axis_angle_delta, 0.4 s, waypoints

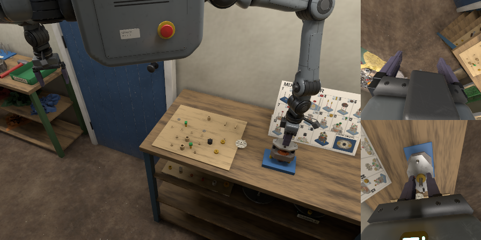R -58 -583 157, -1 -1 -100, -83 56 1, 30. L 318 388 385, 0 0 -100, 0 -100 0, 94. Base. Camera -754 51 995, 74 -16 -66, -22 -98 -1

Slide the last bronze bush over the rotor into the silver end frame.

right position: -0.1 0.0 0.5; rotation: 0.66 -0.75 0.00 0.8; gripper: 1.3
left position: 0.0 0.0 0.0
base: 0.0 0.0 0.0
